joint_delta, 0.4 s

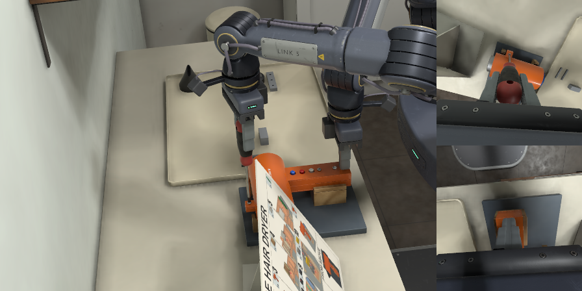R joints -55 51 -11 100 -7 44 52, 345 101 859, 0 0 -100, 0 100 0, 0. L joints 15 45 48 72 -51 87 -133, 555 171 999, 1 0 -100, 23 -97 0, 31. Torso joints 485. Base. Camera 617 1322 1810, -1 -81 -58, -99 7 -9

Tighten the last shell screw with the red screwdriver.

R501501500500500498500500 L472485453486536500828469
